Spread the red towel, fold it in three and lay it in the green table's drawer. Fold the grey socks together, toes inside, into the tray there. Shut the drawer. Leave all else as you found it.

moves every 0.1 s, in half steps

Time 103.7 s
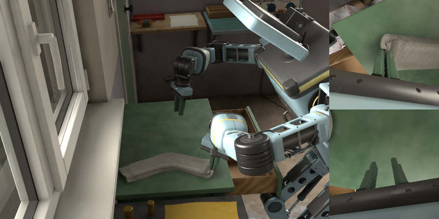C529 R502716624484598492457500590031e551675692 L531735548485598510417482553003e549662468

L502490498
hold
hold
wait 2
L510502499
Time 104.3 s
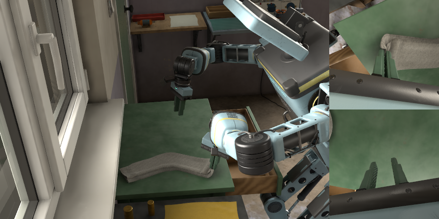C529 R502716624484598492457500590031e551675692 L531734548485598510417482553003e549661467

L523504496
L541504492e505498489
L560502488e507498487
L574498488e510502485
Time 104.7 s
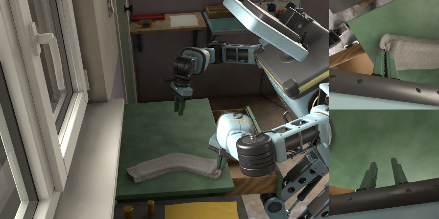C529 R502716624484598492457501590031e551676692 L539735546485598510417482553003e550662465

L578494486e509504487
L570490487498500498500e505498492
L553486494497500494500e498492500
L522474504498498496500e495484508
